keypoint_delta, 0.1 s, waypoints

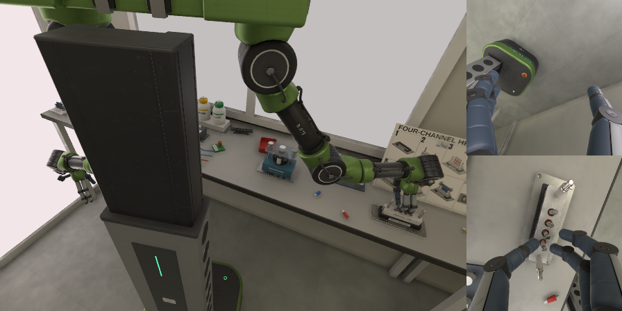R 683 733 631, 16 98 -13, -8 -12 -99, 21, tips 0 -16 146, 12 30 146, -12 15 146. L -657 898 821, 23 97 -8, -30 15 94, 126, tips 0 75 145, 12 -74 147, -12 -74 147. Base. Camera 1663, 2 63 78, 100 -4 0

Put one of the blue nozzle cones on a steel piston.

R499454511499500496500501504t500500500i500500500m500500500 L500500500 B500500500
